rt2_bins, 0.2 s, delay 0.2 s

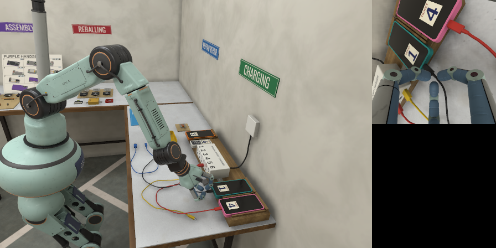R 570 -299 46, 62 1 -79, -79 -1 -62, 14, tips 0 -15 132, 13 8 133, -13 8 133. Base. Camera 303 -957 708, 23 86 -46, 97 -23 5

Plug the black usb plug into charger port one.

0 120 128 147 128 128 128 228 128 128 128 128 128 128 128 128 128 128 128 128
